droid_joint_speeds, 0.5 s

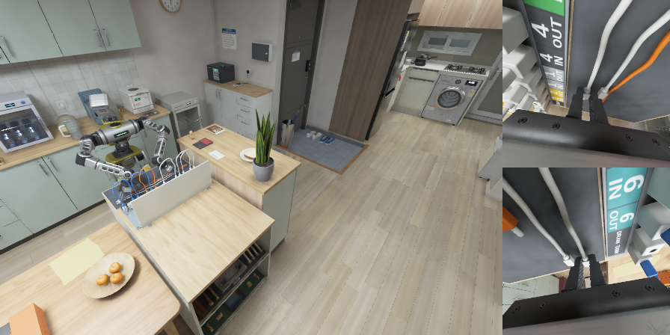R joints 97 25 -122 74 -98 88 -37, 528 -277 25, 0 -54 -84, 100 -5 3, 13. L joints 95 7 -121 63 -91 91 -34, 536 160 26, 2 54 -84, -100 -1 -3, 13. Torso joints 346. Base. Camera 1972 -505 1151, -53 60 -60, 75 66 0

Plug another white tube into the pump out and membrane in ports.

[0.19, 0.38, 0.18, 0.30, 0.06, -0.16, 0.35, 1.00, 0.20, 0.35, 0.20, 0.41, 0.05, -0.21, 0.49, 1.00, 0.000, 0.000, 0.000, 0.000]
